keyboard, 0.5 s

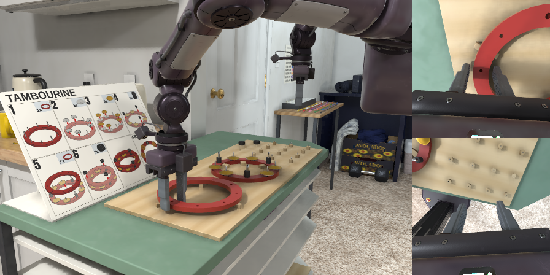R 315 138 1186, 0 100 0, 22 0 97, 51. L -72 302 718, 0 100 0, 64 0 77, 39. Base. Camera 334, 0 22 98, 100 0 0

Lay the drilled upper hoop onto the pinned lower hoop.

L> r12 x39
